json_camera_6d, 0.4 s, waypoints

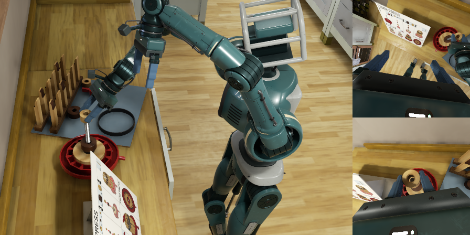R -314 -10 1542, -67 72 19, -48 -61 63, 42. L -95 -118 1266, -19 90 38, -38 -43 82, 110. Base. Camera 2239, 7 -74 -67
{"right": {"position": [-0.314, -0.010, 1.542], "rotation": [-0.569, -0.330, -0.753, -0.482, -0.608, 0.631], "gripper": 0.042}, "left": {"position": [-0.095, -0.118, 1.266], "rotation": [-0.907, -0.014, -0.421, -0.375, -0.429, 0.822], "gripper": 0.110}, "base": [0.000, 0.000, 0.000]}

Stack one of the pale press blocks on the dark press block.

{"right": {"position": [-0.317, 0.027, 1.576], "rotation": [-0.569, -0.330, -0.753, -0.482, -0.608, 0.631], "gripper": 0.032}, "left": {"position": [-0.095, -0.118, 1.266], "rotation": [-0.907, -0.014, -0.421, -0.375, -0.429, 0.822], "gripper": 0.110}, "base": [0.000, 0.000, 0.000]}
